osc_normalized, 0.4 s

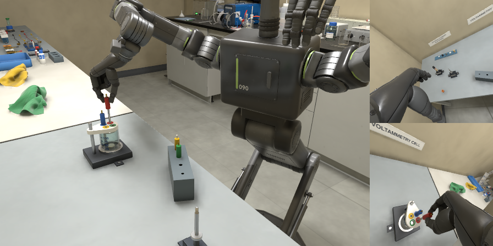R 477 -283 182, 0 1 -100, 43 -90 -1, 2, tips 15 34 124, 16 57 125, 7 45 63, -10 43 56, -22 41 51. L 417 237 408, 0 0 -100, -100 0 0, 96, tips 15 12 123, 21 -106 124, 4 -106 125, -13 -107 122, -28 -104 102. Base. Camera 1008 434 504, -71 -57 -42, -62 78 -1

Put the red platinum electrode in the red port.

[-0.003, 0.004, -0.228, 0.000, 0.000, 0.000, 1.00, 0.000, 0.000, 0.000, 0.000, 0.000, 0.000, 0.000, 0.000, 0.000, 0.000, 0.000, 0.000, 0.000, 0.000, 0.000, 0.001, -0.002, 0.000, 0.000, 0.000, 0.000, -1.00, 0.000, 0.000, 0.000, 0.000, 0.000, 0.000, 0.000, 0.000, 0.000, 0.000, 0.000, 0.000, 0.000, 0.000, 0.000, 0.000, 0.000, 0.000]
